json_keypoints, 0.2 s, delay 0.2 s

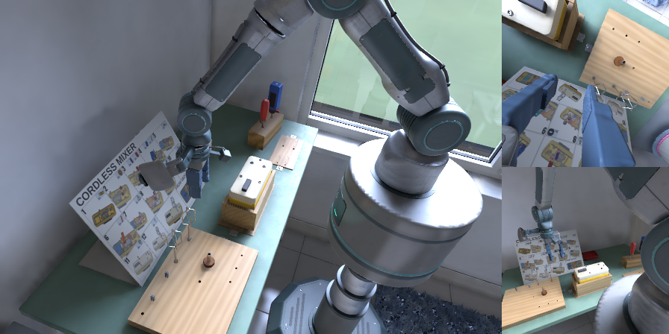R 558 133 976, -1 -1 -100, 2 100 -1, 46. Base. Camera 351 767 1661, 8 -75 -66, -97 -20 10
{"arm": {"points": [558.7, 134.5, 1095.7, 557.1, 100.3, 976.0, 558.4, 166.4, 975.4]}, "base": [0.0, 0.0, 0.000]}

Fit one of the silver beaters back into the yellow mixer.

{"arm": {"points": [571.1, 184.8, 1080.4, 566.2, 151.4, 960.6, 574.4, 217.0, 960.2]}, "base": [0.1, -0.1, 0.000]}
